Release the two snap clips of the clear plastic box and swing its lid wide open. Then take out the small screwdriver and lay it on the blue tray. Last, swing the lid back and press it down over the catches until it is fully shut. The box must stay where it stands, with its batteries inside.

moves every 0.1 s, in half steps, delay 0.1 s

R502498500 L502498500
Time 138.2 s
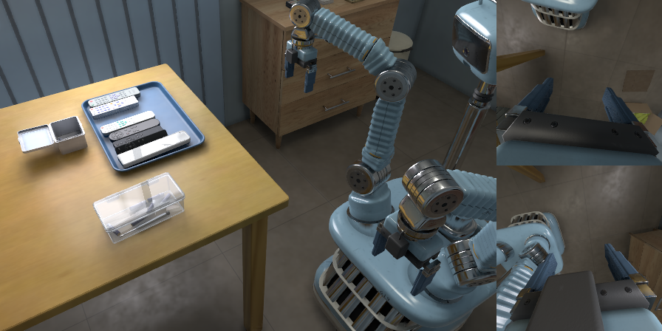C542 R542675540500600500448500585094e605650504 L577675367500600500552500415094e645655386

R502492500 L502492500
R502480500e500482500 L502480500e500482500
R502464500e500464500 L502464500e500464500
R502448500e500454500 L502448500e498454500
R502442500e495454503 L502442500e492456499
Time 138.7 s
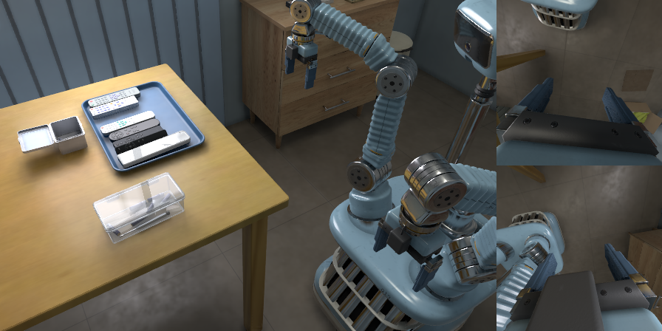C542 R543669540500600500448500585094e605644505 L577669367500600500552500415094e644649386

R500446500e495456503 L500446500e494456499
R500450500e498454502 L500450500e498454500
R502452500e500454500 L502452500e500454500
R502454500e500456500 L502452500e502454500
R502458500e502454498 L502456500e504454501
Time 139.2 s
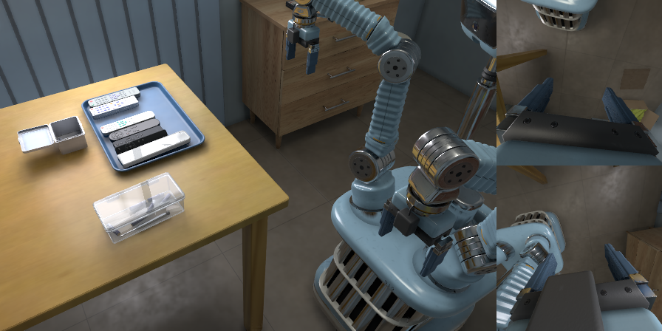C542 R542656540500600500448500585094e605633505 L577656367500600500552500415094e643638386

R502468500e505458495 L502468502e510456500
hold
L502496500
hold
hold
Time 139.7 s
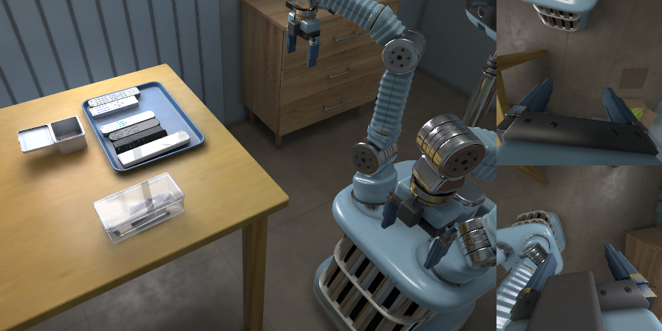C542 R542653540500600500448500585094e605627504 L577653367500600500552500415094e645633386

hold
R461506466484506501460 L452510498484530499500
R420516429469512501460 L403524497468560499500
R404522418464514500460 L382530502460570496500
R415516424465512503469 L398522504462564496500
R419512424465512503500 L403518509464562496500
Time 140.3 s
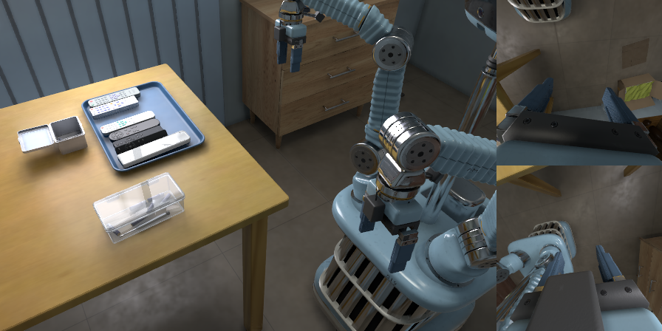C542 R528656528499598482454516587049e596628512 L560658367499598480518481404094e631635388

R413514422463514502500 L399518514464564494500
R408516419461514502500 L394518520461566492500
R408514419463514502500 L395516524459566490500
R410512417463514504500 L400512533459566488500
R408512417461516504500 L401512539460566486500
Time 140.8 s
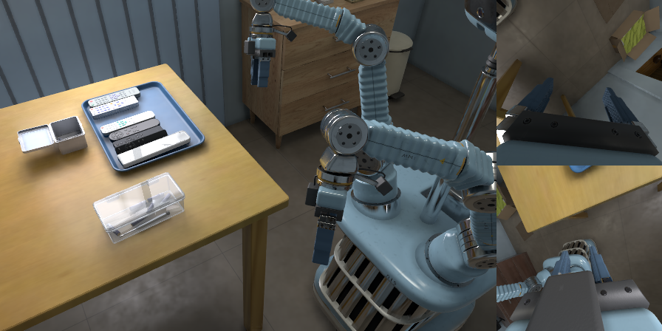C542 R506661508495588454463541583039e583632522 L534663371487588454464452420094e615639395

R408512419461514502500 L402510545458564485500
R408512419463514502500 L403510552456562485500
R408512419463514502500e436536532 L408510560456562483500
R408510419463516504500e436540531 L411510567454562481500
R407510423463516504500e433544526 L416510572454560481500
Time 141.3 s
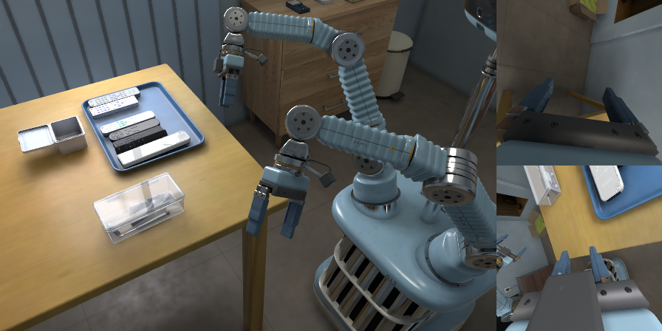C542 R482665488487570430472566570039e567640531 L510666384469571436425441471094e603645405

R407508423463516504500 L417510578452558480500
R407508421461514502500 L422510585450556480500
R409508423463514502500 L427510592450554482500
R412510427465514503500 L432512597450554482500
R419506433467514503500 L435514601449552480500
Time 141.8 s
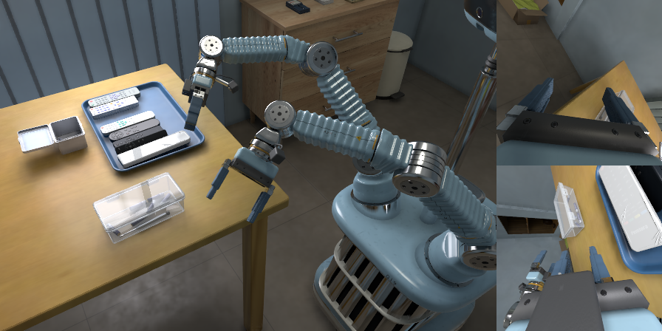C542 R459668469477545414478584550039e550653532 L489670405447550432416457534094e595652418

R428506442471512504500 L442514600450548482500
R437504450475512502500 L451514595452544484500
R450502460479510503500 L461512583459538488500
R463500468484508501500 L468510574465532488500
R475500478489504502500 L474508561471524491500
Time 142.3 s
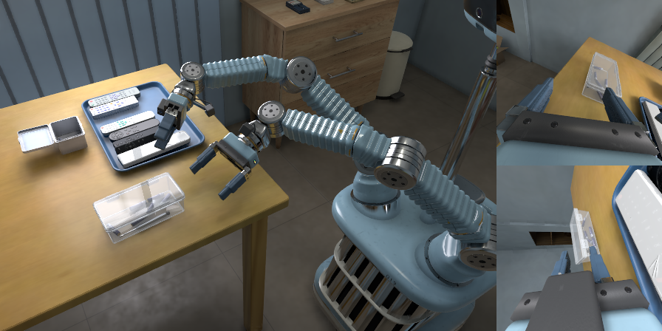C542 R443670457469525408481593532039e538663529 L476674429428533439433492574094e590659429

R484500485494502501500 L482506550477520492500
R491498493 L488504535485514496500
R499496496498502500500 L495500521490510498500
L498500512
L501498504498502500500
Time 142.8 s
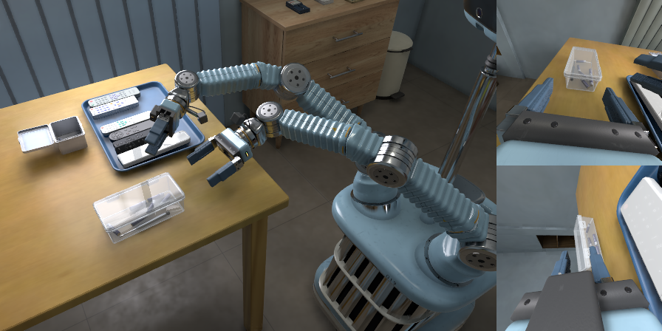C542 R439671454467521408481594528039e536665528 L472676439421527445444508583094e589661433

hold
hold
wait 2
R504494499 L504494499
R506492499 L507492497
hold
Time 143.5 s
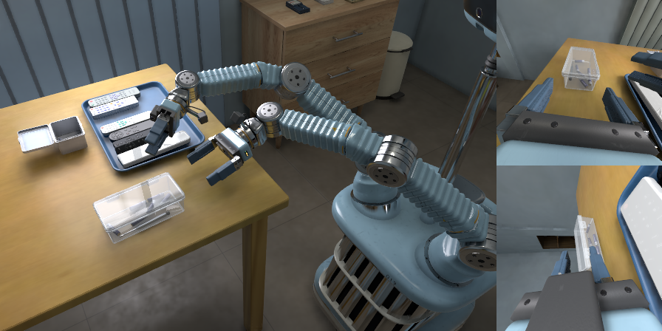C542 R440670454467521408481594528039e537665528 L472676439421527445445508583094e589661433

hold
hold
L483520489
L467540479
L458548471
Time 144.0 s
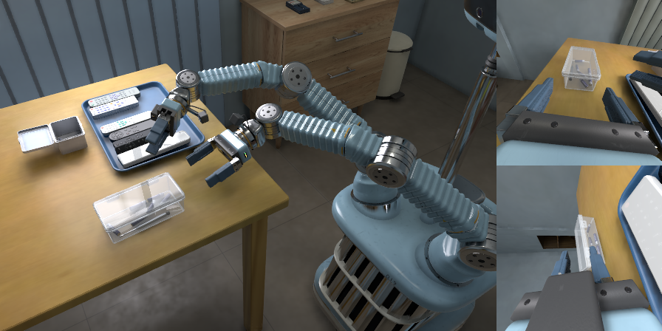C542 R440670454467521408481594528039e537664528 L469680437421528445444508583094e587664433

L462538474
L468526475500498500500
L471516477
L473508480
L476504482
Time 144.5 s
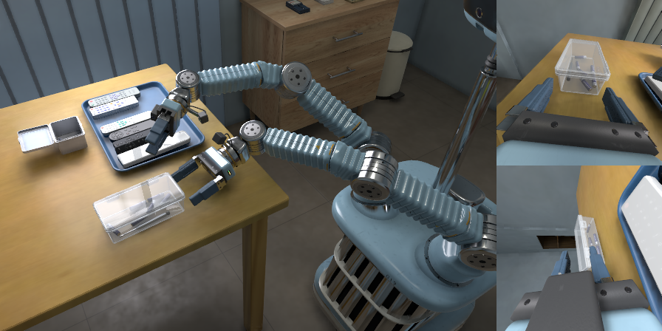C542 R440670454467521408481594528039e537664528 L460687431422528444444508582094e580676434

L484502487
L491500491
hold
hold
hold
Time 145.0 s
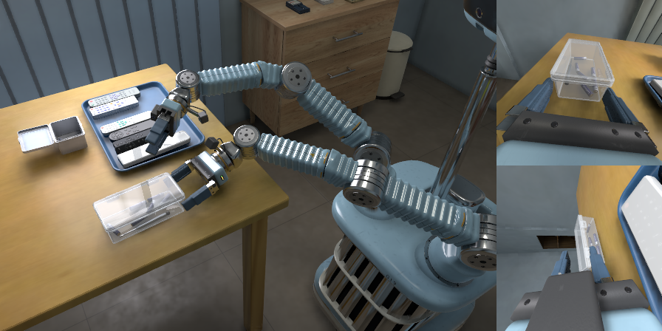C542 R440670454467521408481594528039e537664528 L457688429422528444444508582094e578681435

L502496498500500500460
L502496498500500500460
L504498499500500500490
L504498499500500500490
L504498499500500500490
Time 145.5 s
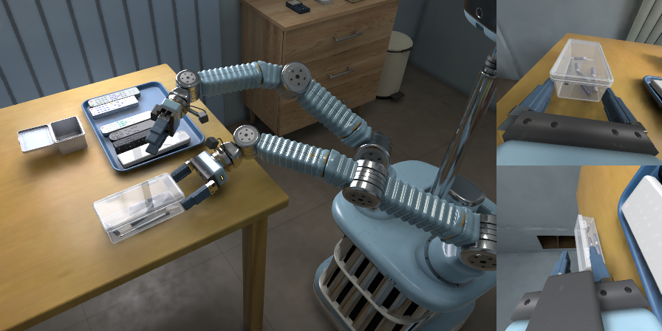C542 R440670454467521408481594528039e537664528 L457688429422528444444508582091e578682435

hold
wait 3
R491504478500504500500 L505496497500504500500
R480512458500510498500 L507496495500508500500
R474516445501512496500 L511496492500514500500
R474516447499514496500 L514496488500520500500e525430443
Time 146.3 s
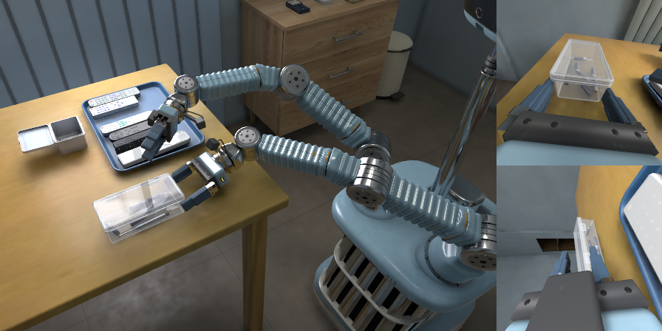C542 R436673447463522410484594529039e535665525 L457688428419527448448508585091e580674430

R474516449499514496500 L517496484500524500500
R476516450499514496500 L517496484500526500500
R477514454501512496500 L517496484500528500500
R480512460500510498500 L515496484500526498500
R486506472500508498500 L512496486500520498500
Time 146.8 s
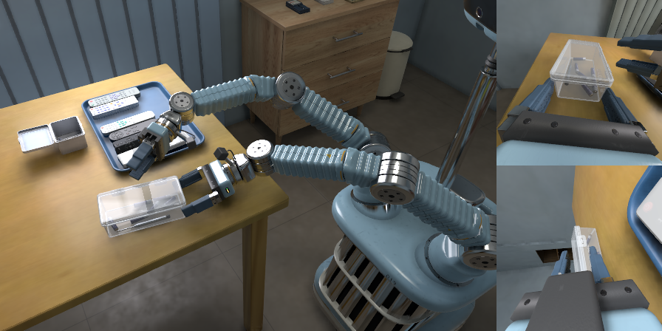C542 R430677435454523414491595530039e531667516 L461688424409527468469508595091e588659416

R493504483 L509498491500514500500
R497498491 L505498497500508500500
R501498496500502500500
R502496498
L504498499
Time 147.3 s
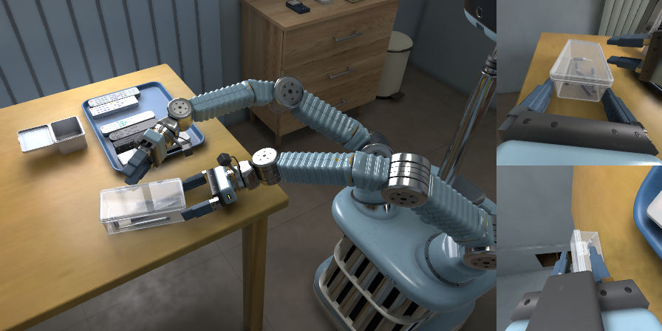C542 R428678433452523415492595530039e530668514 L461688423407527474475508597091e590656413

L504498499500502500500
hold
hold
hold
R496500489498500500500
R491504482496500499500
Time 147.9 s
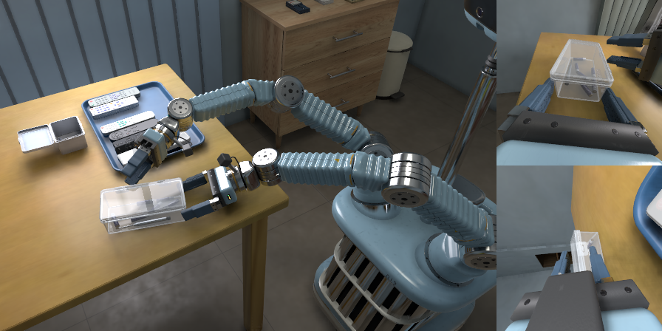C542 R428678433452523415492595530039e530668514 L461688423407527475476508597091e591656412

R487508478496500499500
R487506480496500499500 L502500498
R491504482 L502502498
R494502487498500500500
hold
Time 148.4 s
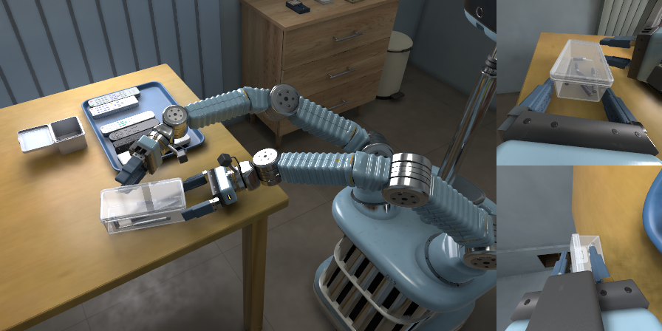C542 R425681428453521414493596527039e526673509 L461688423407527475476508597091e591656412

hold
hold
R502496498500500500461
hold
hold
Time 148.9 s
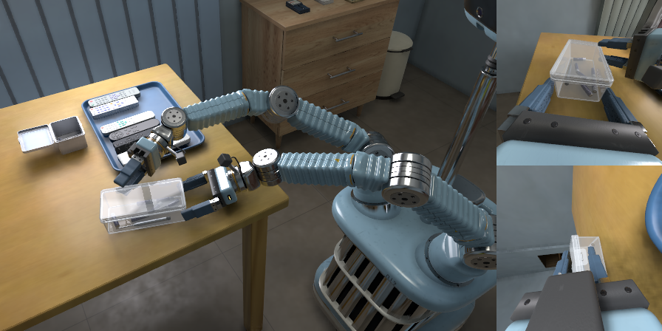C542 R424681427453521414493596527026e526673509 L462688423407527475476508597091e591656412

hold
R502494500506500503500
R502494500515500504500
R502492502525500508500
R502492502531502509500 L502504500498500498500
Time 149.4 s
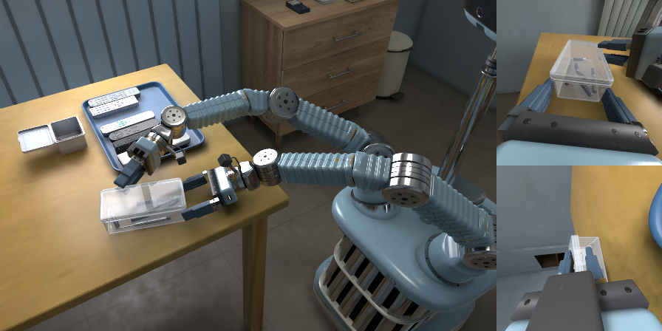C542 R424681428452526416491594534026e527672506 L461688423407527475476507597091e591656412

R502492502531502509500
R502492502529500509500
R502494502523500506500
hold
R502496500
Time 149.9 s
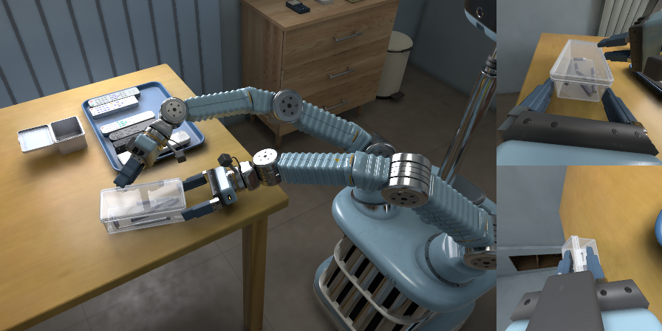C542 R424680428450540423487585552028e528669500 L461688423407526474475507597091e590656412

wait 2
R502496500502500500511
R502496500498500500500
R504500499486500498500
R506500499475500494500
R513496510475500494500
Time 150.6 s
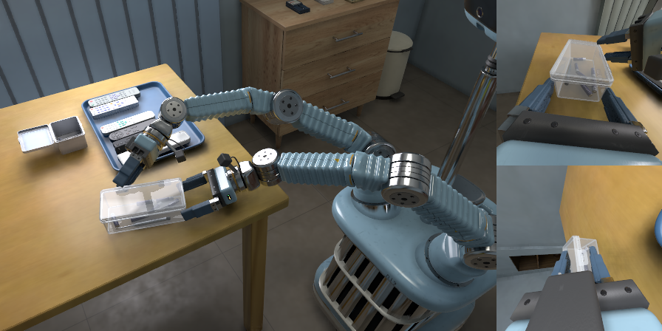C542 R424680428451535420488588546039e528670503 L461688423407527474476507597091e590656412

R523490520483498495500
R539490524489490494500
R553494523491482491500
R566498520496474489500
R576498520498468488500
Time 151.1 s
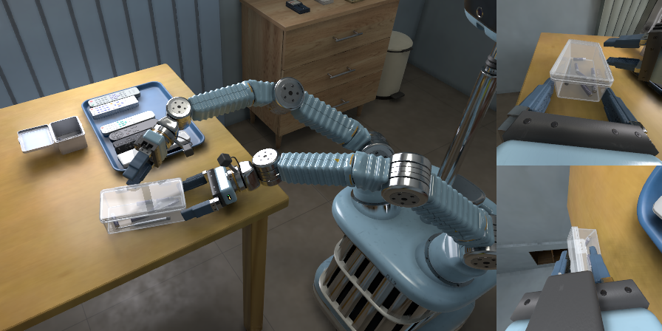C542 R432679433459527413491594534039e531667515 L461688423407527475476507597091e590656412

R580498519498466488500
R578498516498466488500
R565498514500472490500
R545498507499480492500
R521500493497490495500
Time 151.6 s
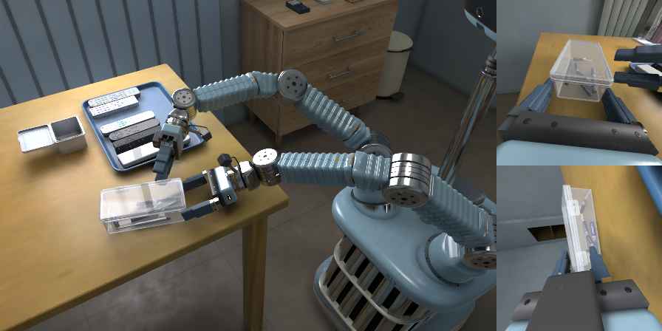C542 R449680437485529405492595530039e533665521 L461688423407527475476507597091e590656412

R505504479496494497500
R498506475496498499500
R499504482496500499500
R502498490
hold
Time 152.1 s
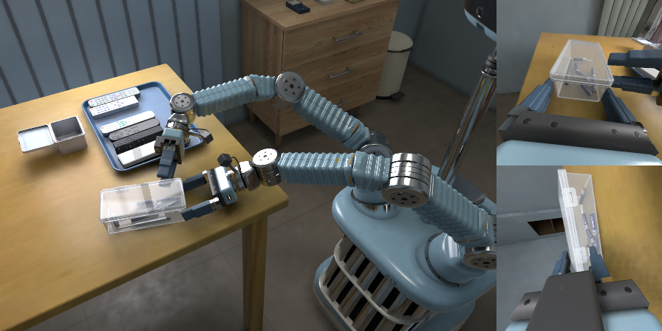C542 R450681433488526404493596527039e531668520 L461688423407527475476507597091e590656412

hold
R502496498500500500461
hold
hold
R502496500
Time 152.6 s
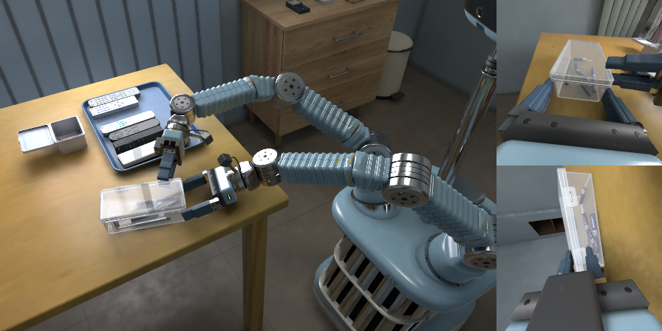C542 R450681433489526404493596527025e531668520 L461688423407527474476507597091e590656412

R502496500506500503500
R502494500515500504500
R500494502523500506500 L502506498498500498500
R502494502525500508500 L502508498496500497500
R502494502527500508500 L502512498
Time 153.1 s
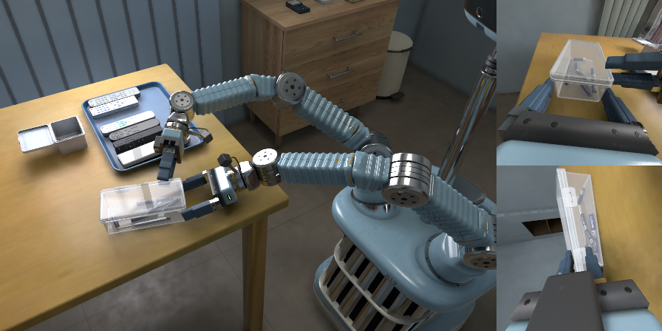C542 R450681433488535407491593536026e532665516 L461688423407527474475507597091e590656412

R502494502525500508500 L502514498495500495500
R500490500521500507500 L502516498493500495500
R502486498515500504500
R502482498510502504500
R503478496508502503500
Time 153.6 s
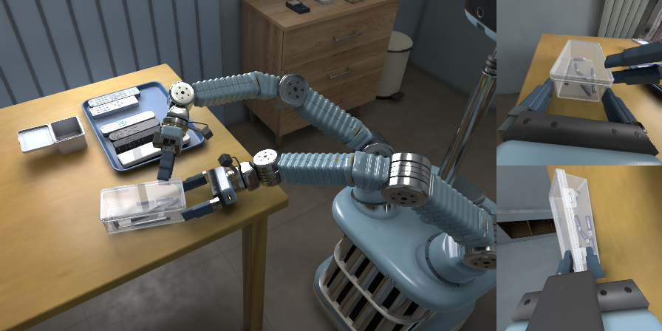C542 R450680434487549414487585551027e533663510 L461688423407526474475508597091e590656413

R502490498510500504500
R502488498510498502500
R502488498510498504500
R503486496510500504500 L502512498497500493500
R503482496512500504500 L502508498
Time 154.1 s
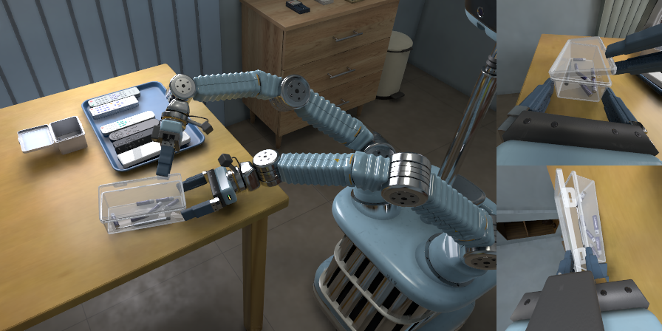C542 R450675433485553417486582555026e533662506 L461688423407526474475508597091e590656413

R503480494514500504500 L502504498499500496500
R503482494512498504517 L502502498
L502500498500500498500
hold
hold
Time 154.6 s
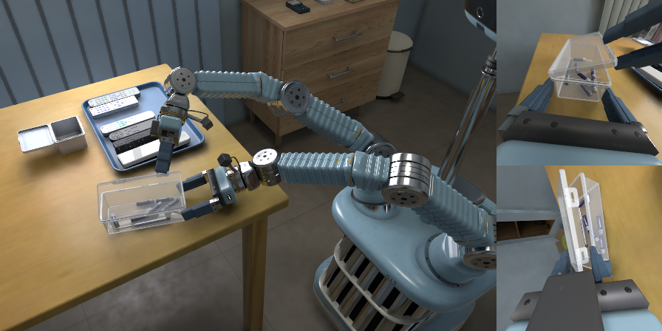C542 R450672432485559421485578561042e532663501 L461688423407527474475507597091e590656413

hold
hold
R510492485498502502500 L502496500492500497500
R517484470495504505500 L502492500489500494500
R521464459495504505500 L504496501496500497500
R519444454495504505500 L504500499506500501500
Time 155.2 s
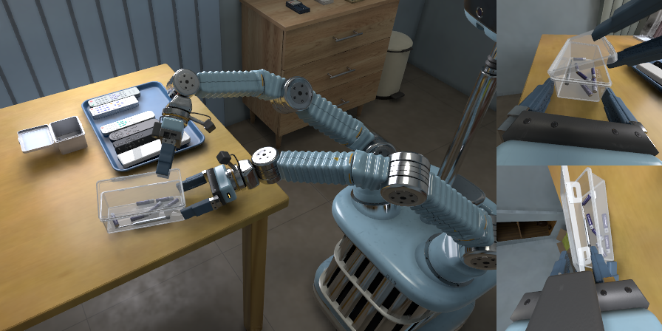C542 R452669427482557420484579559042e535659502 L461687424408527473475511596091e590656413

R521436447495504505500 L502500498508500501500
R521442443495504507500 L502498500504496501500
R524456439495504507500 L499498504500492500500
R524468439495504507500 L497496508500486500500
R527482444501498508500 L494496511500482500500
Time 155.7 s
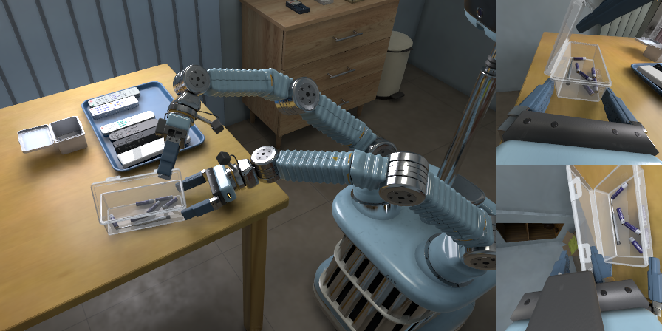C542 R457658413476552418482580557042e538656494 L461688424409528469470507595091e589658415

R528492448509492509500 L492496513500478500500
R532502452515488510500 L492496515500476500500
R533508455514488512500 L492496513498476502500
R535518459514488512500 L492496513498478502500
R532524463515488510500 L492496511500480500500
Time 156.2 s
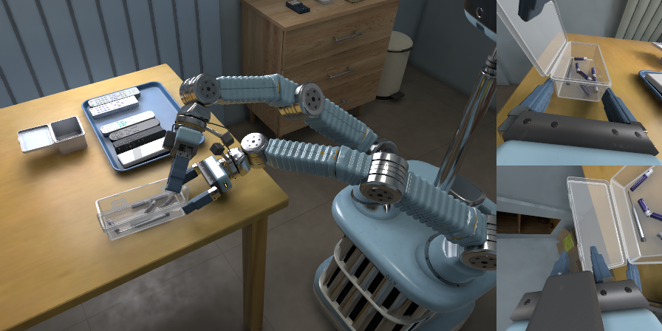C542 R464659401478558422469572562042e540655487 L458688427417528451452508587091e582669427

R530532466515488510500 L494496509500484500500
R525538470515488510500 L497498506500488502510
R520540475514486512500
R513534482515488510500 L504496503
R511502496509492507500 L521494509
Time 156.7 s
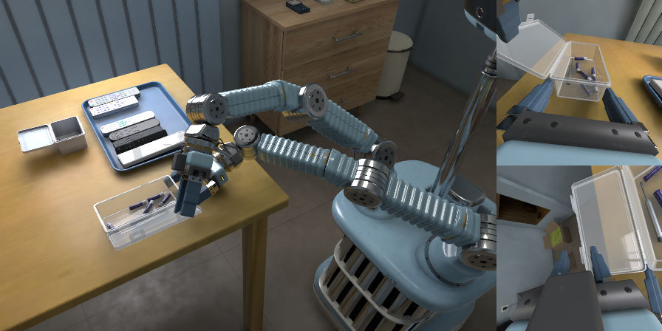C542 R469669394481566427456560567042e541655483 L457688429422528444444507583094e578680434

R506468511 L544494519500504500460
R500456526505500505500 L564492516500510500460
R495464534511502508500 L574492504500516500490
R485478546518502513500 L582492491500522498490e573394433
R474490561524502518500 L586492481502528498490
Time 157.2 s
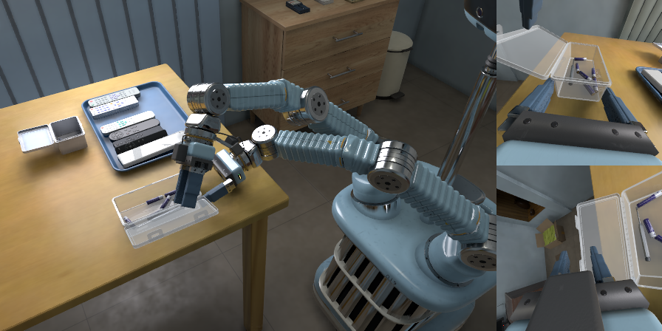C542 R468662401477570433452552571042e542655480 L472687431416527453453508588091e592656424

R468504564525500518500 L579490464509530497500
R464514563525500518473 L567488450513530494500
R456530558524500518500 L551484435513524494500
R453536557524500516500 L536480427511516494500
R455540554522500514500 L520480436507508497500
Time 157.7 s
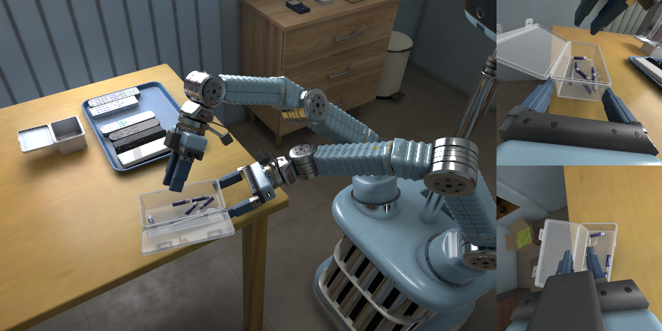C542 R458667416465578449446528579015e540656482 L486685419409534476474501597091e611640404

R458540550520502513500 L509482453
R467530539514502512500 L506486477
R480518527511500508500 L504488490
R490506513
R497500504
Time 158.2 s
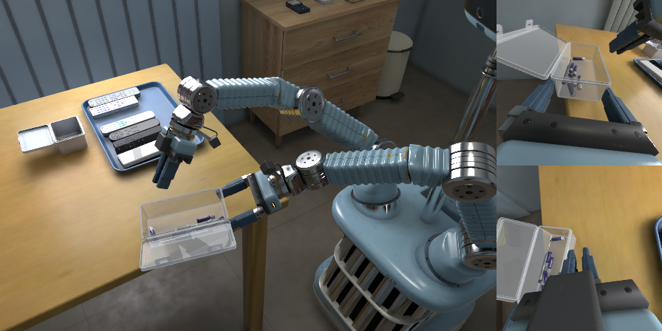C542 R450674425459581458444514582015e539657485 L488683412409535477475500597091e614639401

hold
hold
hold
hold
hold
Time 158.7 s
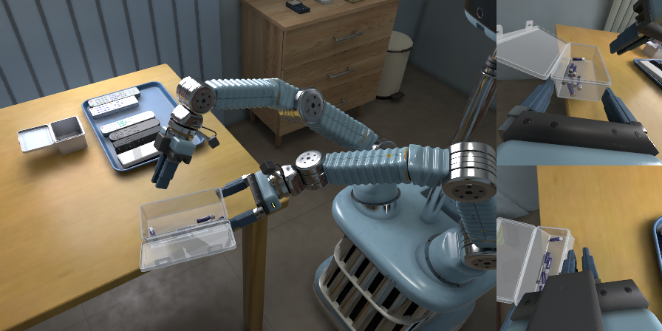C542 R450675425459581458444514582015e539657485 L488683412409535477475500597091e614639401

hold
hold
R496494526 L498500502495500503500
R490492553 L491502505491498507500
R485492571 L477504515489492508500
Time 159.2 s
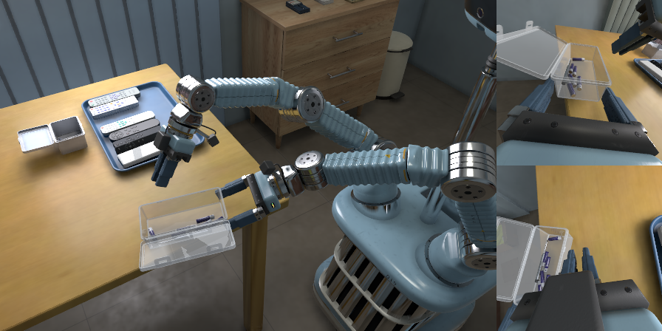C542 R448674430459581458445514582015e539656488 L487684413409532476475502597091e612639402

R485492569 L462504522489486506500
R485494567 L442504531489482504500
R486492563 L427500539491478505500
R488492549 L420500546493474503500
R495494530 L420500546496474501500
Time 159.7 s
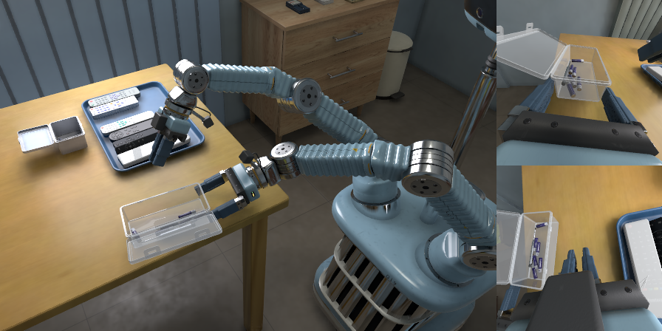C542 R444673445459581458444514582015e538656495 L471685421414527458459509591091e595652416

R500496514 L429500541498476502500
R501496504 L442500533500480502500
L460502524502488502500
L475504516502492502500
L489504506
